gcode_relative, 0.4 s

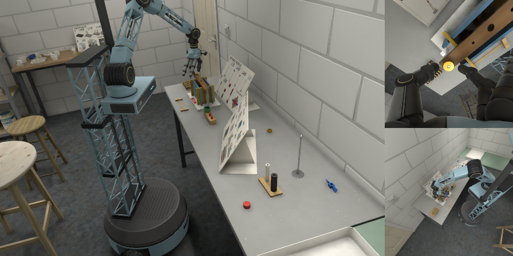R 343 643 193, -1 -3 -100, -33 -94 3, 44, tips 0 -35 176, 30 125 157, 0 32 178, -30 125 157. Base. Camera 855 -1483 1034, -23 82 -52, 97 20 -11

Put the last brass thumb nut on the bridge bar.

G91 G1 X23.0 Y-13.4 Z31.3 A0.1 B-0.1 C2.0 S44.4
